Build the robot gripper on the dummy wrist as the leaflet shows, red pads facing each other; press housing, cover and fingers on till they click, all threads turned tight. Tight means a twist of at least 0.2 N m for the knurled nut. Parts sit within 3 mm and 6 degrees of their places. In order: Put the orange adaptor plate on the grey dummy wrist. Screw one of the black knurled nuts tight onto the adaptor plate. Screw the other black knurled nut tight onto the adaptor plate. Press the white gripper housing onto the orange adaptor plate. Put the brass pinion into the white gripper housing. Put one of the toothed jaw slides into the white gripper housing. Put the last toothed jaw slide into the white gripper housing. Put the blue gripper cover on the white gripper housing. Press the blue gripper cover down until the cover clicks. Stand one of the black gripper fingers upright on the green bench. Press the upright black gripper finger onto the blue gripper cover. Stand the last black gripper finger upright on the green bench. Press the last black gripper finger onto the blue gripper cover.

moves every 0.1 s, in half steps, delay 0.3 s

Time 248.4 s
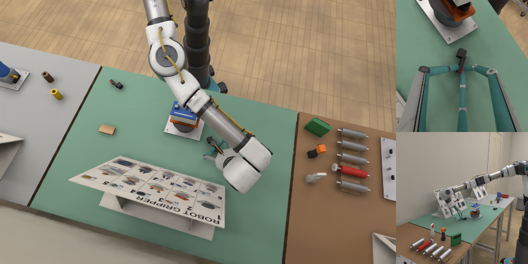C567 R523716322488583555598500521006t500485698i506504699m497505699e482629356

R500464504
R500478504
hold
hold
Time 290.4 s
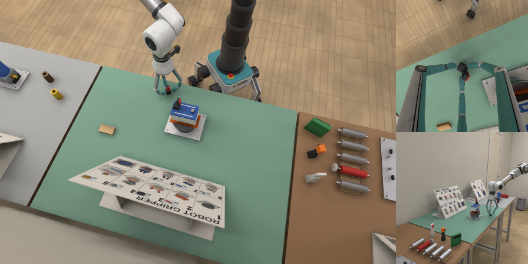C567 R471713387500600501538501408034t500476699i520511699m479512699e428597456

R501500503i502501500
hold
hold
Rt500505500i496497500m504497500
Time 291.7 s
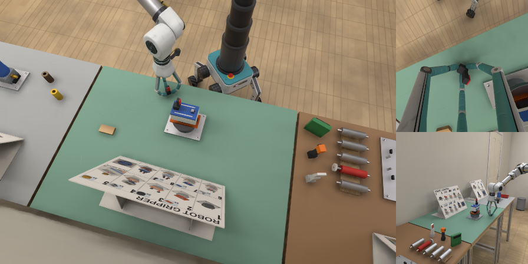C567 R471716387500600500538500407021t500484700i516509700m486508700e429597455

Rm516492494
hold
Ri484493495m516492494
hold
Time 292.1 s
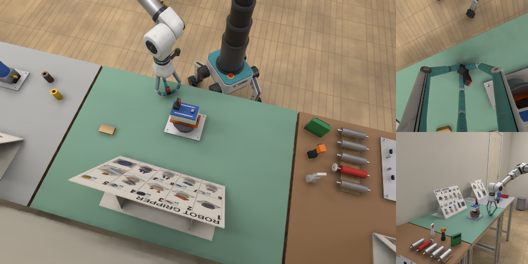C567 R471716387500600500538500407017t500487698i515508699m487507699e428597455

hold
R501484503
R504466501
R509438499500508500500i484493494m517493493e495504521
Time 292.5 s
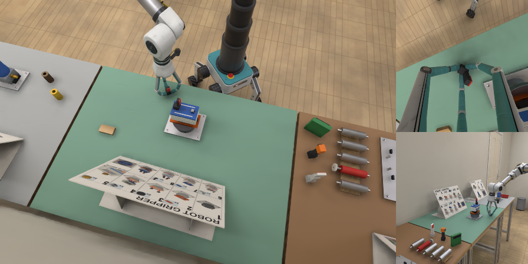C567 R471716387500600500538500407017t500487698i514508699m487507699e428597455

R522416493500518500500e495508521
R543398479500540500500
R565390466499564502500
R585394452501588503500
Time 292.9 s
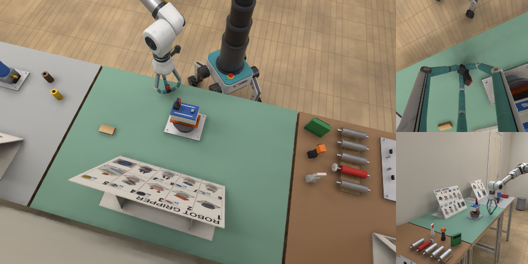C567 R472708386500600500534500406017t500487698i515508699m487507699e428597458

R595402441501606503500t500508498i483494494
R592414433501616503500
R582426430499622502500
R569438427499624502500m518494494
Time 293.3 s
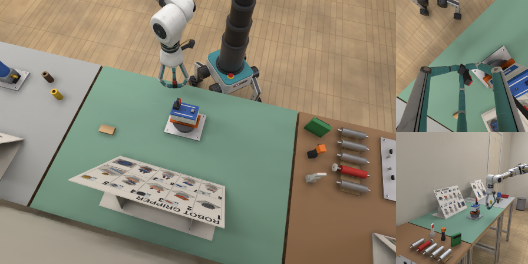C567 R484691379499600500492500400017t500487698i515508699m487507699e430598450

R556450426499624504500
R542458424497622503500
R529466423497620503500
R515474427495614502500
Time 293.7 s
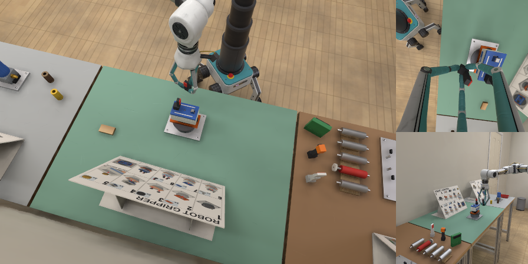C567 R496680367498600501430500429017t500487698i515508699m487508699e437596435

R505484432497604503500
R497494442497588503500
R494502451497572503500t500507498i482495494e522494468
R492510468497552501500e514496479
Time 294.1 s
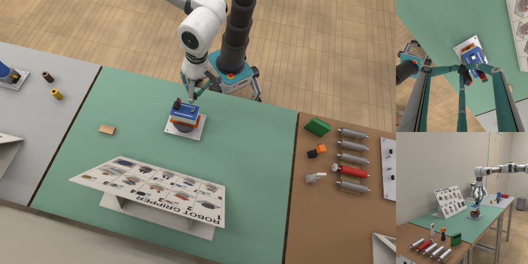C567 R500676355497600501401497486017t500487698i515508699m487508699e444595425

R495514479497534501500e510496484
hold
hold
R502500501497502501500
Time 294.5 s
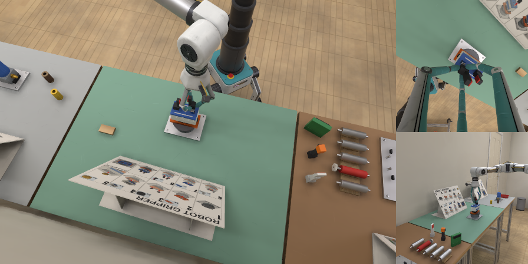C567 R499678347497600502402496521017t500488698i514509699m487508699e447594421

R501498503
hold
hold
hold
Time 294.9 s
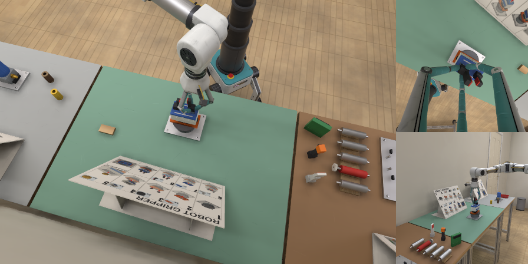C567 R499679347496600501403496524017t500488698i514509699m487508699e447594420

Rt500506498m518495493
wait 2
R503498503
R505500504502498501500
R506504502
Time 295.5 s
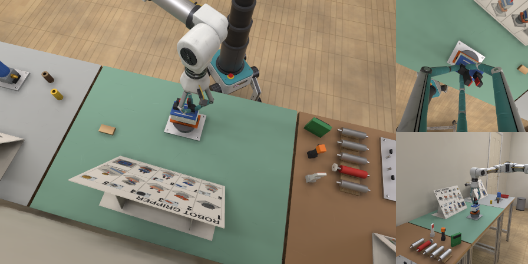C567 R499679347496600501403496524017t500487698i514509699m487508699e447594420

R506508502
R503510503
R501510503
R501510504t500505499
